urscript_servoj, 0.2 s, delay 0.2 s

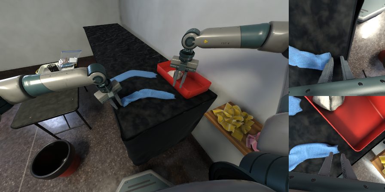R joints 118 55 -118 110 -77 80 -91, 561 -341 112, 0 0 -100, -64 -77 0, 28. L joints 86 28 -91 111 81 -78 -67, 568 36 20, 10 -17 -98, -48 85 -20, 24. Torso joints 547. Base. Head -14 46. Camera 133 -21 524, 67 -17 -72, -25 -97 0
servoj([2.0510, 0.9598, -2.0629, 1.9120, -1.3476, 1.3967, -1.5846]) # right
rq_move(198) # right
servoj([1.4988, 0.4855, -1.5807, 1.9310, 1.4093, -1.3686, -1.1683]) # left
rq_move(207) # left
set_torso([0.547])
set_base([0.000, 0.000, 0.0000])
set_head([-0.2508, 0.7988])

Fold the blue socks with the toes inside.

servoj([1.5404, 0.4622, -1.5757, 1.9046, 1.4827, -1.4457, -1.1309]) # left
rq_move(201) # left
set_base([0.000, 0.000, 0.0004])
